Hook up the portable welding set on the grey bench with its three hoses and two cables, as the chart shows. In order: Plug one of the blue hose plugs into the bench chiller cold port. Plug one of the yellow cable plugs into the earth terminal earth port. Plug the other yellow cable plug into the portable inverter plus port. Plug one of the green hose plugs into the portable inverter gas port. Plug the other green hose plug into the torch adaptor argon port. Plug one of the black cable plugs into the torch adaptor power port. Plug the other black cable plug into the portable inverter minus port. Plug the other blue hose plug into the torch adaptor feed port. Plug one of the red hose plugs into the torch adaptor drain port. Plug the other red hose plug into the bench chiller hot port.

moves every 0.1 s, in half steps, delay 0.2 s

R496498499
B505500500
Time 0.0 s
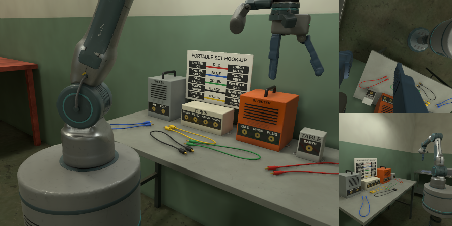C517 R572526431500600500411500546090e478452437

B517501500
B534502500
B548503500
R502498510 B556503500
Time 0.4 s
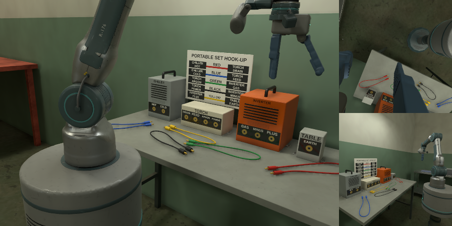C517 R574525435500600500411500546090e481452443

B556503500
B551502500
B539502500
B522501500
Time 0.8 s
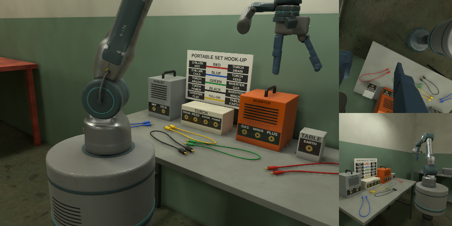C517 R585526459500600500411500546090e490452463

hold
hold
hold
hold
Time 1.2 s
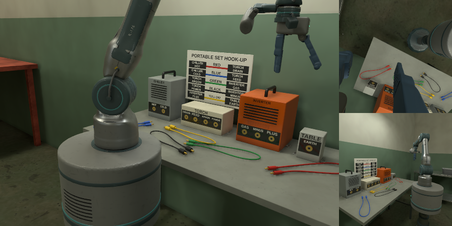C517 R586525460500600500411500546090e492452468

hold
hold
hold
hold
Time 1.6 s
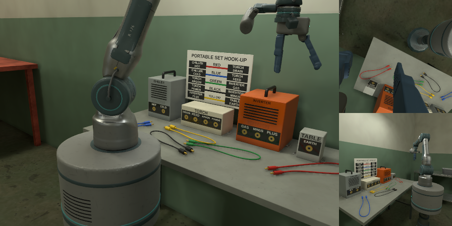C517 R587526461500600500411500546090e493452468

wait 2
R496500499
R496508499e504512499
R496520499e504524499
R498532498e504538499
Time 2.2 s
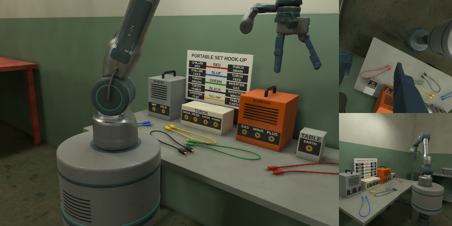C517 R586526461500600500411500546090e492453468

R498540498e504544499
R496548499e504548499
R496554499e504548499
R496548501e504546499
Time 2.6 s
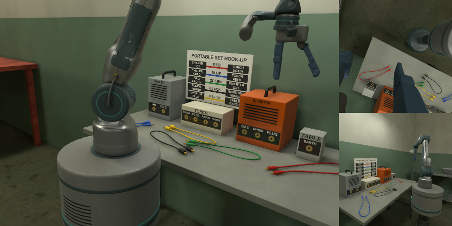C517 R587533461500600500411500546090e493461468

R498544500e504546499
R498540498e502546500
R498542498e504546499
R496540499e502544500
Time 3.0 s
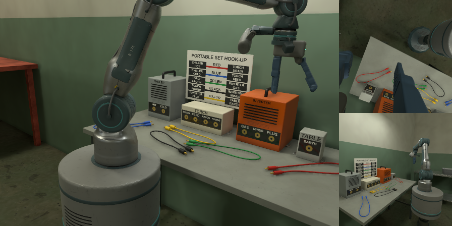C517 R586544461500600500411500546090e493470468

R496542499e502544500
R496540499e502546500
R498542498e504548499
R498542500e504548499
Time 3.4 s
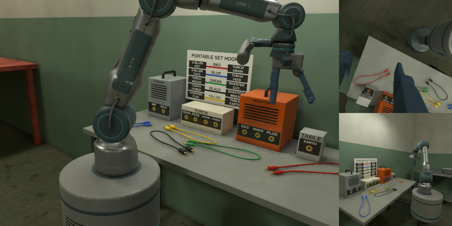C517 R586553461500600500411500546090e493479468

R498544498e504546499
R496542499e502544500
R496540499e502544500
R496538501e502546500
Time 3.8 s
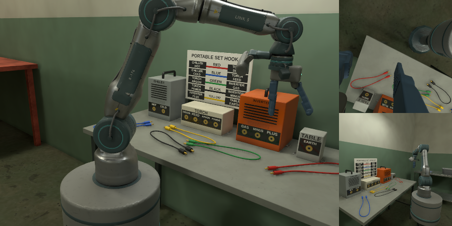C517 R587562461500600500411500546090e493488468

R498542500e504548499
R498544498e504548499
R498544498e504546499
R498538498e502544500
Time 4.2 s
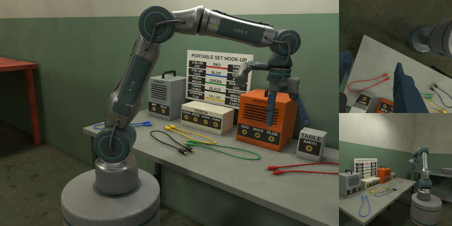C517 R586571461500600500411500546090e493497468

R496532499e502544500
R496520499e502536500
R496508499e502520500
hold
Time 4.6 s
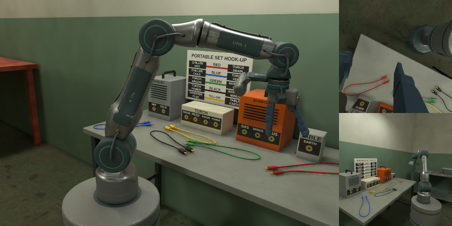C517 R586579461500600500411500546090e493505468

hold
hold
hold
hold
R485502517502502500460
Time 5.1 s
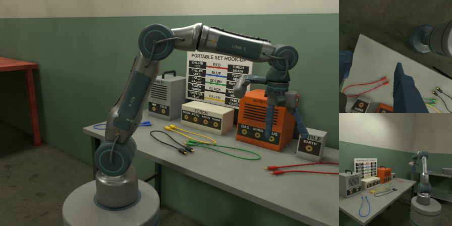C517 R586579461500600500411500546090e492506468

R470506538504504499460
R453508564506508497460
R441510578506510497460
R433512590508510497460
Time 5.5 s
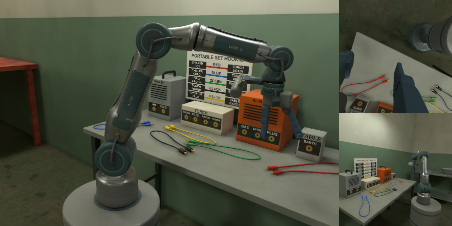C517 R582581468501600502413500549069e487504469

R434514592508510499500
R434514592510510498500
R434514592510510498500
R432514594509510496500
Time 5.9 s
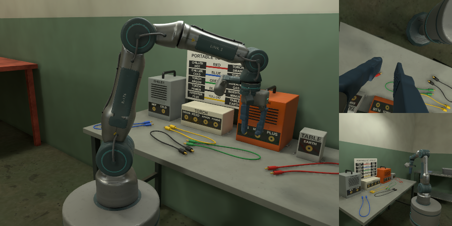C517 R567584488503600507417499556029e475501472

R430514594508510497500
R432514594508510497500
R432512592510512498500
R434512592510512498500
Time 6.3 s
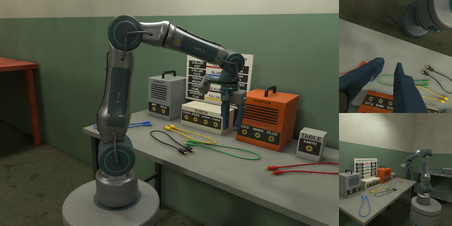C517 R556587505506599510421499561029e464500472

R432512594509510496500
R432514596509510496500
R432514594509510496500
R434514594509510496500
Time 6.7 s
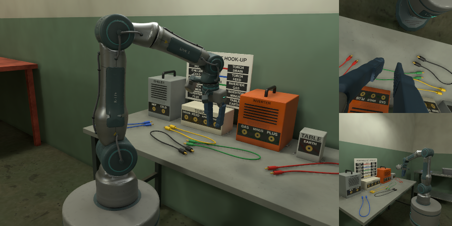C517 R543590524510598514426498567029e458500471

R434514594509510496500
R434514594509510496500
R432514594509510496500
R432514594509510496500
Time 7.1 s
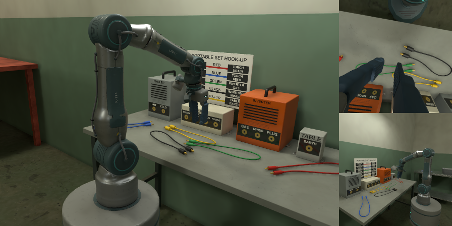C517 R528594545515597518432497573029e456500469

R434514594509510496500
R434514594509510496500
R434514594509510496500
R434514594509510496500
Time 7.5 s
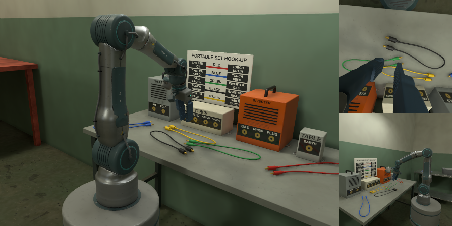C517 R515598564520596522437495578029e459500473

R434514594507512495500
R434514594507512495500
R434514594507510495500
R436514593509510496500
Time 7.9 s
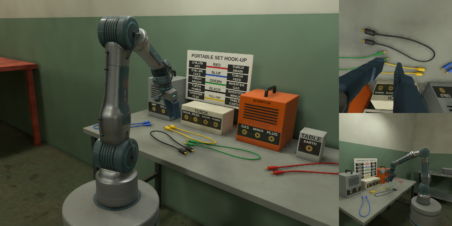C517 R504600580525594523443495582029e461500483

R436514593509510496500
R436514593507510495500
R434514594507510495500
R434516594507510495500
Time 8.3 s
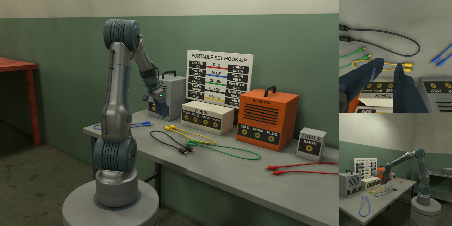C517 R491604599530592525449493586029e461503498

R436516591507510495500
R438514591507510493500
R438514591507510493500
R435514589507510495500
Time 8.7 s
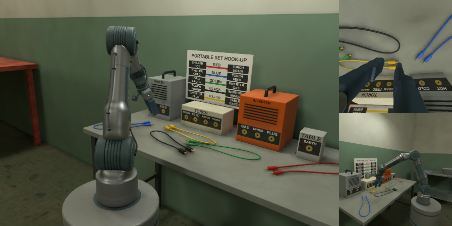C517 R478607618536590526456492589029e456510515

R437514589507510495500
R441518588507510495500
R447524585505510493500
R463534572505508495500
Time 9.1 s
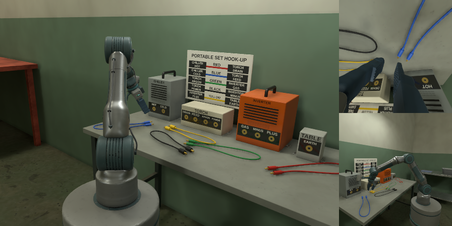C517 R464611639542587526463491593029e449520532

R480542555506504497500
R500540531504502499500
R506530513
R509516502502500500500
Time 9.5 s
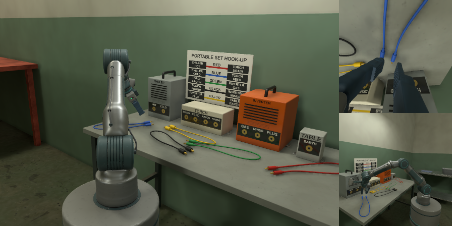C517 R460619648545586525467490594029e445532544

hold
hold
hold
hold
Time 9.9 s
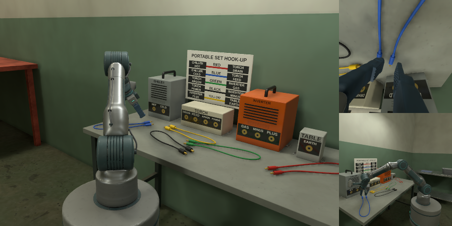C517 R461621649545585526466490594029e446533545

hold
R501494496
hold
R501494496
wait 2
R513510504503502493495
R526524509504504489500
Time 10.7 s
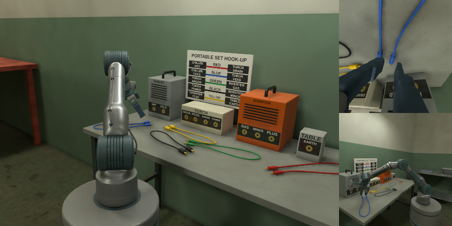C517 R461621649545585526466490594029e446532544

R533542514504504487500
R531544513504504489500
R522540508504502491500
R513528504
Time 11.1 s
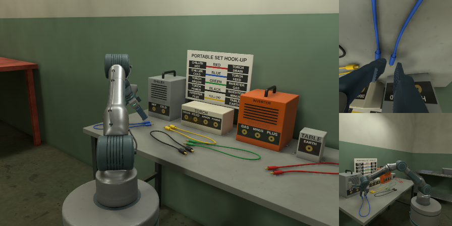C517 R467628652552581526468490594024e446537549

R506516499
hold
hold
hold
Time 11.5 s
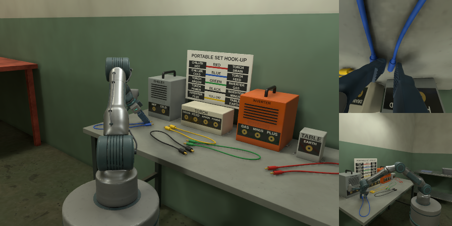C517 R468633652554580527468489594024e446539550

R502496498500500500476
hold
hold
hold
hold
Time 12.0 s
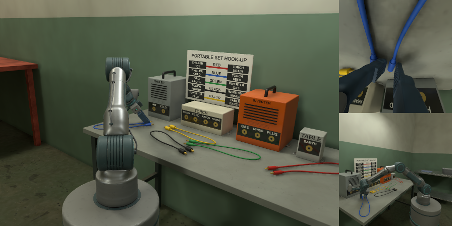C517 R468632652554580527468490594012e446539550

hold
hold
hold
R500478498
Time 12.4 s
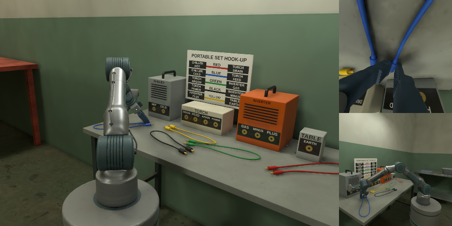C517 R468632652554580527468490594011e446539550

R502458498
R506432501498492502500
R513422502494482503500
R520430507494474503500
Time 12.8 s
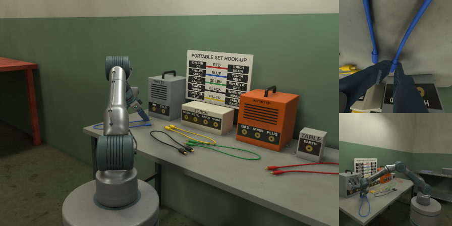C517 R469626653554580528467490594011e446537548

R524450508492468503500
R526468509492466503500
R526474509491464504500
R526478509492464503500
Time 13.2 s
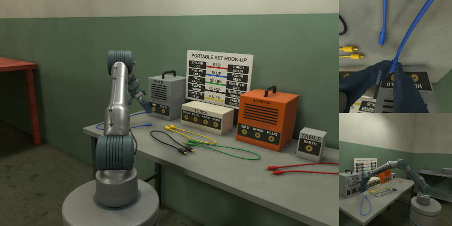C517 R474615655544583535445494584011e451531543

R526478509492464501500
R526486509492466501500
R527500511492468501500
R527522515492476501500
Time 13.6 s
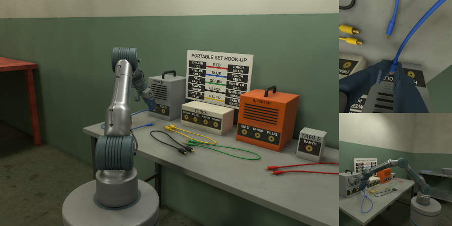C517 R479612657534585539427498568011e456528541

R523538516496484501500
R514540512498492500500
R509528506
R504512501
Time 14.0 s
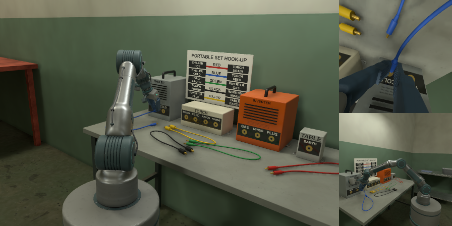C517 R482619661530587540420500560011e460532545

hold
hold
hold
R502498498
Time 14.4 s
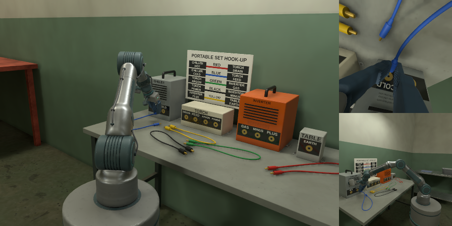C517 R483620661530587540420500560011e460533546

R506498501500498500500
R509498504
R509498506
R507500507
R507500507498498500500
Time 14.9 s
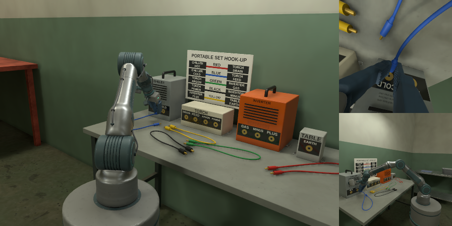C517 R484621662529587540420500559011e461534546

R507498507
R507498505
R507498505
R507496507
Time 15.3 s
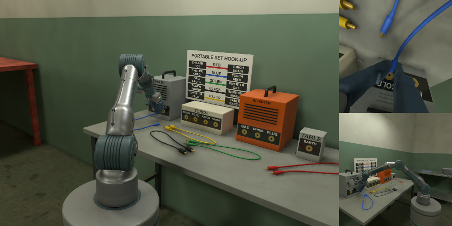C517 R485621664529587539419500559011e462536548

R509496506
R509498506
R509496506
R510496508
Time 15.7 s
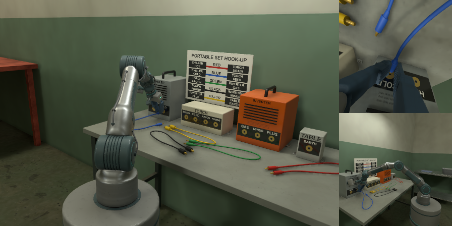C517 R487621666529587539419500559011e462537549

R512496512
R515496516
R518496519
R502498500502498500500
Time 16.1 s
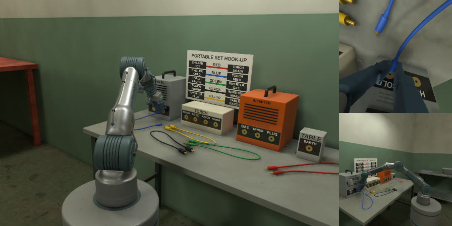C517 R487621666528588537420501559011e463539551

R502498500504498499500
hold
hold
hold
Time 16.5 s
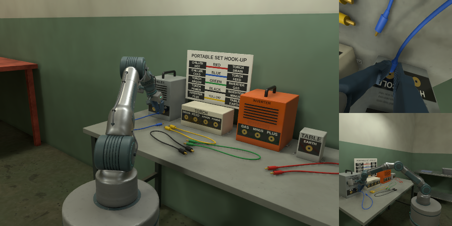C517 R487621666528588538419500559011e463538550

hold
R498496490506498497500
R492496481
R485496474504498499500
R483496477
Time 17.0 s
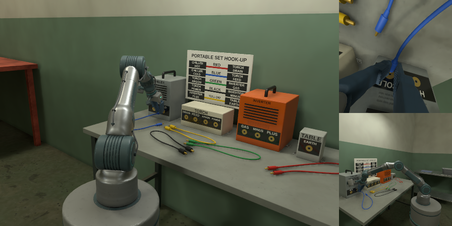C517 R486621664529587540419500558011e462536548

R489498484
R497498492500500500500
hold
hold
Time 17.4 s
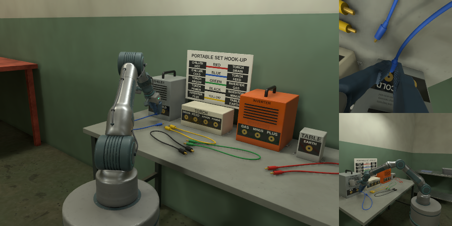C517 R484621662529587541419500558011e461533546

R501496496
R502494498
R502492502
R505492505
R507494507
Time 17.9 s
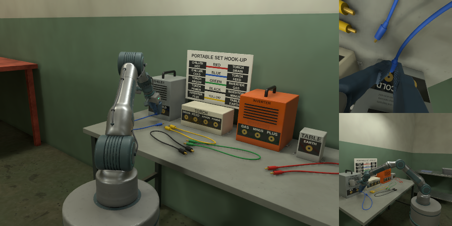C517 R484621662529587541419500558011e461533546

R507494507
R507494507
R507494507
R507496507
